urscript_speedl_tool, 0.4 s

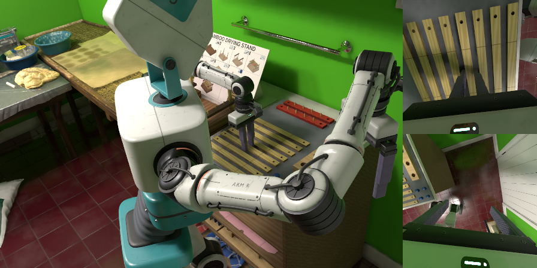R 284 604 670, 0 100 0, 24 0 -97, 128. L 65 897 1207, 0 100 0, -79 0 -61, 23. Base. Camera 923, -7 56 83, 99 13 0

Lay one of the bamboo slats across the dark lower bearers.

speedl(in_tool([0.000, 0.000, 0.000, 0.00, 0.00, 0.00]), a=5) # right
rq_move(0) # right
speedl(in_tool([-0.044, -0.009, -0.151, 0.00, -0.03, -0.02]), a=5) # left
rq_move(255) # left
set_base([0.000, 0.000, 0.000])
